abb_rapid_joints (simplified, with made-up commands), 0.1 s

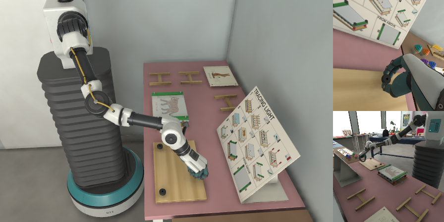R joints 11 50 62 36 -48 22, 422 -681 47, 0 0 -100, 79 -61 0, 18, tips 15 30 124, 24 63 125, 6 62 125, -10 41 57, -22 41 52. Torso joints 446. Base. Camera 143 -1299 906, 19 76 -62, 97 -24 1
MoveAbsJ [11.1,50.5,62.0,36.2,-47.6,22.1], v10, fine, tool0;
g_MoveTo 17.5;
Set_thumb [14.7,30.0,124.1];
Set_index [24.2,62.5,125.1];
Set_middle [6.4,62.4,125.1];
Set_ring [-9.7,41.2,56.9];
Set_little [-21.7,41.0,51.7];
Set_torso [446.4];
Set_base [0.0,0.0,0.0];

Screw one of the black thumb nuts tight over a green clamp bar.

MoveAbsJ [4.6,51.2,74.5,35.1,-50.6,26.9], v500, fine, tool0;
g_MoveTo 2.3;
Set_thumb [16.7,48.0,118.1];
Set_index [22.8,54.0,122.3];
Set_middle [6.1,54.5,122.2];
Set_ring [-10.7,42.2,55.9];
Set_little [-21.6,41.8,51.2];
